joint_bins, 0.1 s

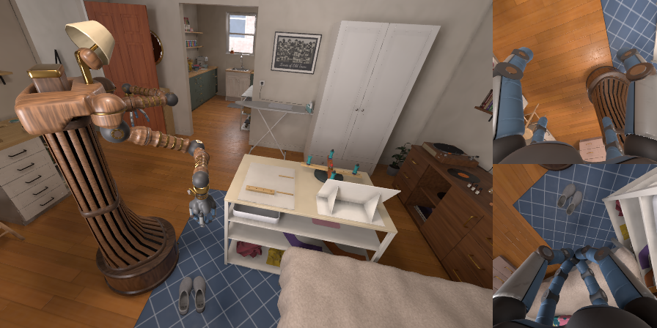R joints -4 64 94 119 -66 -99 -83, 348 -625 925, 0 0 -100, 86 -51 0, 12, tips 0 -16 179, 15 0 179, 0 15 179, -17 -1 178. L joints 6 87 85 130 -90 -95 26, 251 665 1077, 0 0 -100, 95 -31 0, 195, tips 0 110 179, 110 0 179, 0 -110 179, -110 0 179. Torso joints 368. Base. Camera 69 -1373 1790, 49 69 -53, 83 -55 6

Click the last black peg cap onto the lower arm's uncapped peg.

128 128 128 128 128 128 128 0 128 128 128 128 128 128 128 128 128 128 128 128 128 128 128 128 128 128 129 255 128 128 128 128 128 128 128 128 128 128 128 128 128 140 136 124
